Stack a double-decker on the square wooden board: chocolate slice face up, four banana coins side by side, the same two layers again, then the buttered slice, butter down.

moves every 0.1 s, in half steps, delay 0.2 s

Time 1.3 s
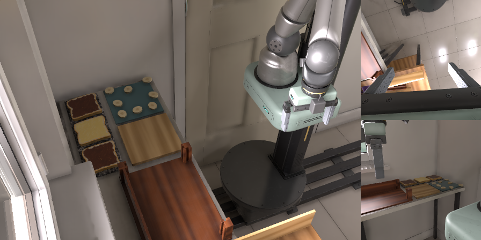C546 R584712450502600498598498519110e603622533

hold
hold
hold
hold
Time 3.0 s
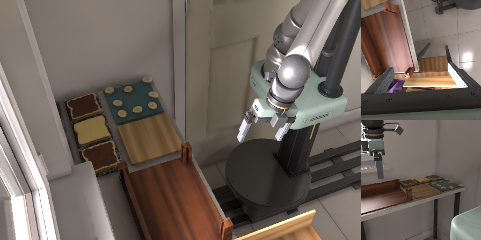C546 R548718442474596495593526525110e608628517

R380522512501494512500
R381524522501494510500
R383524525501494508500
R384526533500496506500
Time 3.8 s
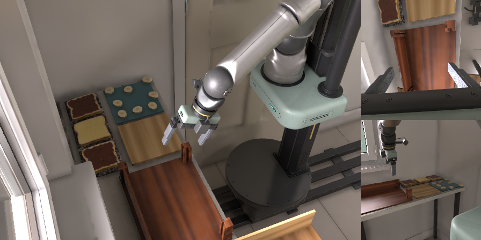C546 R496729450460592494586539533110e586637501

R402540558496498498500
R404544562496498496500
R408546562496498496500
R416544561494498498500
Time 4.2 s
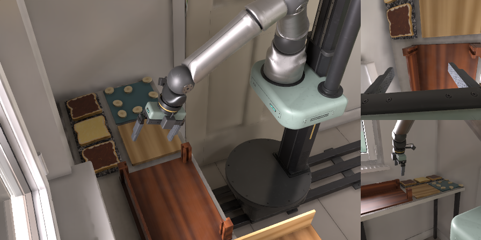C546 R476736460461592492585539534110e568641501

R425540557494498498500
R443530544
R462522528498500498500
R483510513
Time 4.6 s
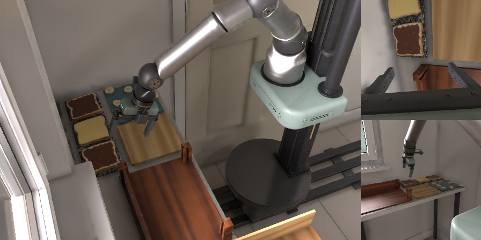C546 R454747474464592487586538534110e549647507

hold
hold
hold
R490518499502500496460
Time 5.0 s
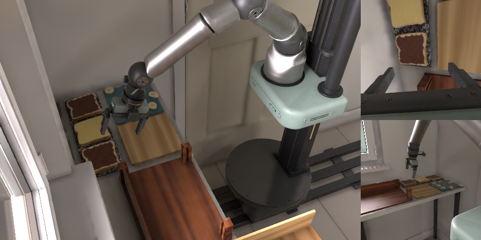C546 R448750478465593486586538534110e544649509

R478536497503500492460
R468556498505500488460
R462562498505498486468
R466558498503498486500
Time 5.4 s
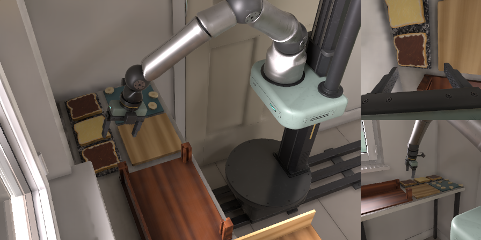C546 R446754478468594488587535534077e540653507

R476540502503500490500
R488520501
hold
hold
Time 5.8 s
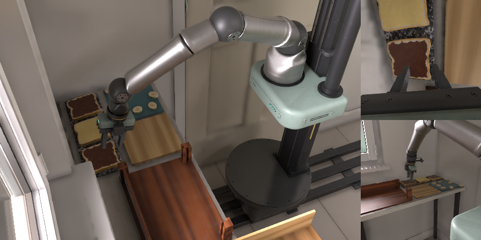C546 R439765478477597491590524536045e530666505

hold
R498512500502500496500
R496524498502500494500
R494532498503500492500
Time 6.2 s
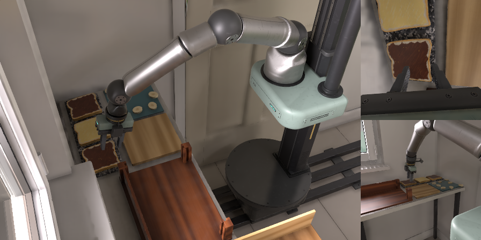C546 R439766478478597491590524536045e529667505

R494532498503500492500
R494532500503500492500
R496526500501500492500
R506514502
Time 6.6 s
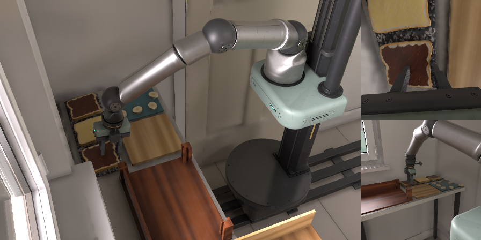C546 R437773477484598494592517536045e525674504

R514504505500500500500
R518502507498500506500
R518504507495500512500
R514506505491500523500
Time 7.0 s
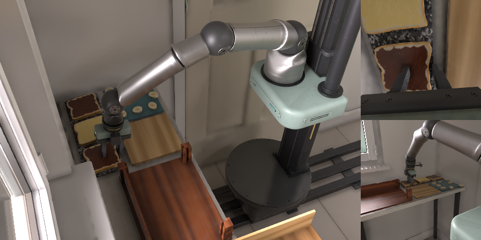C546 R439776478485599494592516536045e524677504

R506506504490500529492
R502504502493500520500
R500502502497500510500
R500496498495500514500
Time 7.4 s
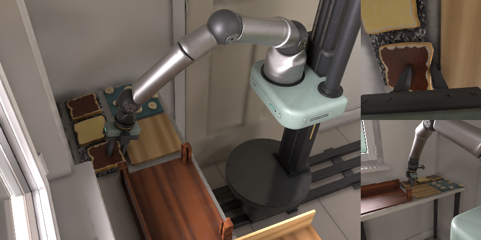C546 R441777479469594488588533535037e529668505

R498488500492500525500
R498484500488500529500
R496486500488500529471
R496490500493500518500
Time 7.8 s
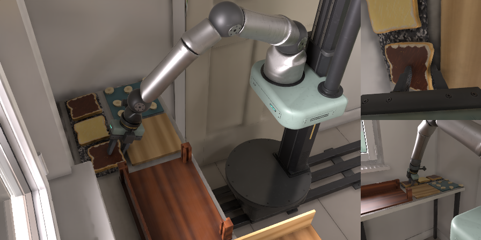C546 R441775479456588483582547533037e530663508

hold
R500500498500500500497
hold
R500500500500500500505
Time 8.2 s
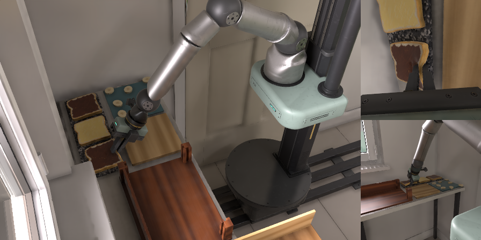C546 R441774479447582479576557530002e529659515

hold
hold
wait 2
R496482498502500496500
R492462497503500492500
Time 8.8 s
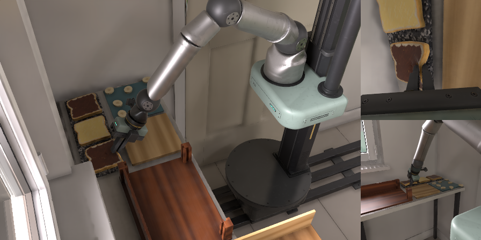C546 R441774479447582479576557530005e529659515

R490442493503500490500
R484428493505500488500
R479416491503500490500
R484412493502500494500
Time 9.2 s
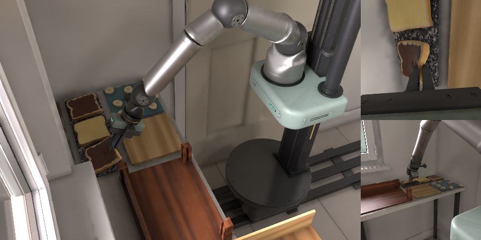C546 R439766478451585480579553532005e533657511

R511424513
R546442529500502504500
R569470544503502510500
R580494553505502514500
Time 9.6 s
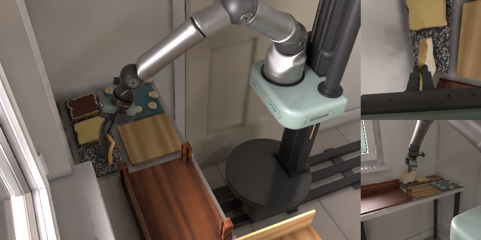C546 R436750477455588482581548532005e539652510

R582506555503502512500
R577506551499502510500
R557506540492502506500
R538504526490500501500
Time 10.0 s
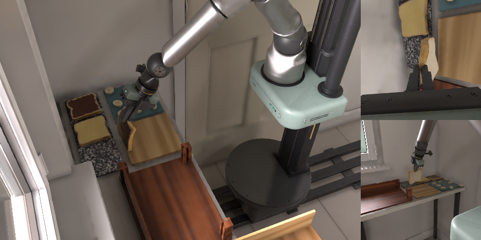C546 R454745489448584484577555532005e552638517

R519500515494500498500
hold
hold
hold
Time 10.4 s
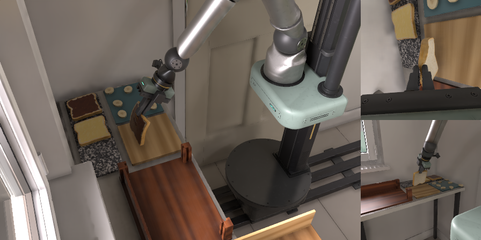C546 R463745496445581480576558528005e553632529

hold
hold
hold
hold
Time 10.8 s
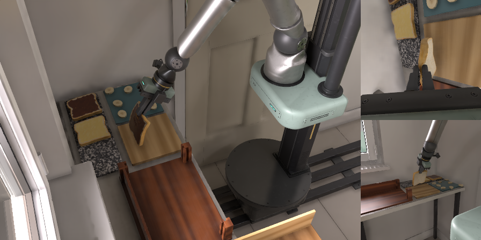C546 R463745496446581480576558529005e553632529

hold
hold
hold
hold
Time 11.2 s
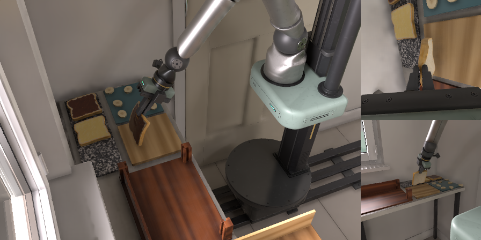C546 R463745496446582480576558529005e553632529

hold
R502520500502500496500
R506538502502500494500
R516544507500500498500
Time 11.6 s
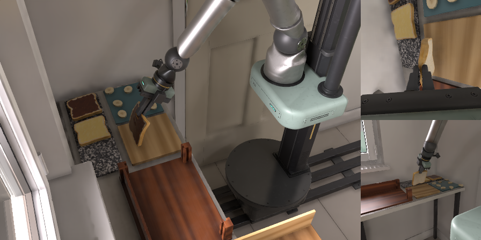C546 R463745496446582480576558529005e553632529

R531540512498500506500
R541538513497500514500
R543538515493500516500
R541542515493500514500
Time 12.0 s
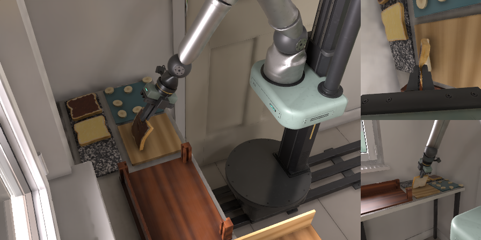C546 R467754497446582480577557529005e548634531

R537546512495500510500
R531548508
R523548509500500502500
R514542505
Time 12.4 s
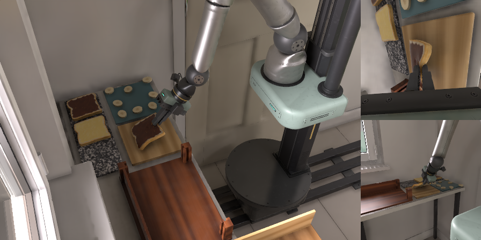C546 R476764500438575477570566526005e540637539

R508532503500500500514
hold
R502500502
hold
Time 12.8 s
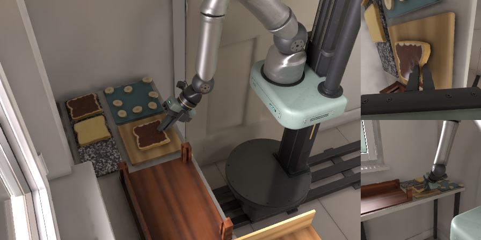C546 R480772501437574477569567526018e533643538

hold
R500500500
hold
R502498502
R514488505
R525478510502498500500
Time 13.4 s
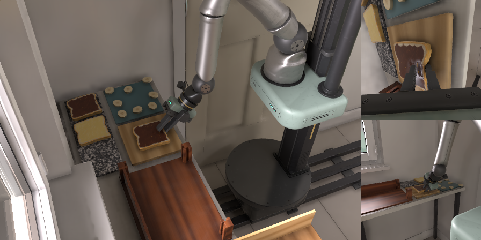C546 R480772502437574477569567526019e533643538

R521470517510486501500
R508470526518474501500
R494482536528460502500
R485496545536450502529
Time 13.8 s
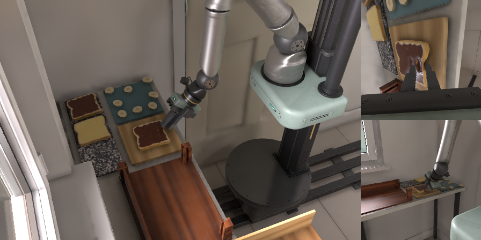C546 R484768504438575476568567531019e538638540

R479502553540444503500
R482502557542442503500
R482502557542442503500
R480502557542442503500
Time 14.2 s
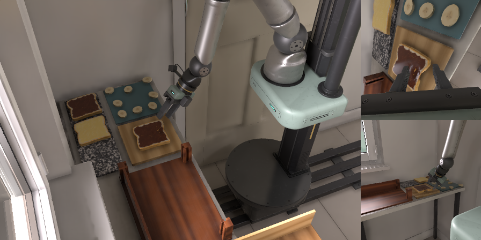C546 R481766514445580475548555568048e541635545

R478504560542442503500
R478508558542444503500
R479512555538448502500
R483512549534454502500
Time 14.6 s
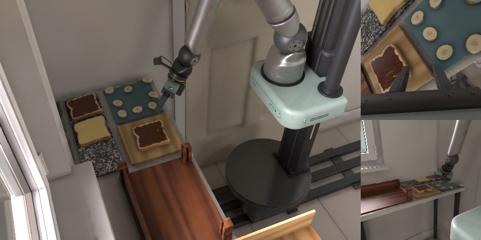C546 R476767526453586479509529595048e540634551

R486512539526466502500
R491512523516478501500
R495506512508490499500
R498502504502498500500
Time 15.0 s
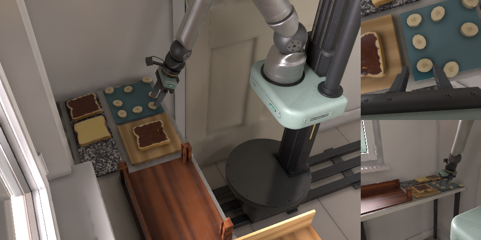C546 R473769537457589486474503597048e538636553

hold
hold
R496512498
R490524495
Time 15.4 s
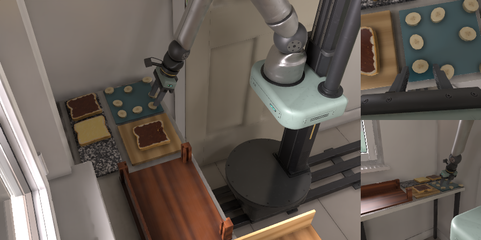C546 R472770539458590487470500595048e537637553

R486528495
R488524497
R494514498
R498504498
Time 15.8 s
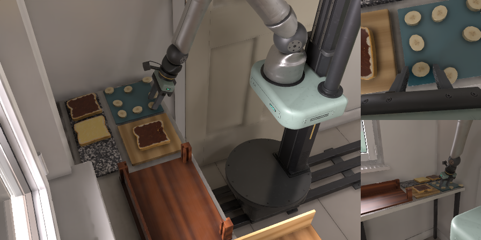C546 R470774538458590487470500595048e533640551

hold
R498500500500500500490
hold
hold
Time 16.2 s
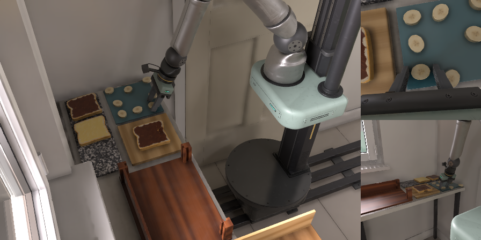C546 R469776538458590487470500595048e531641550

hold
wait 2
R500496500
R500490498
R502478494
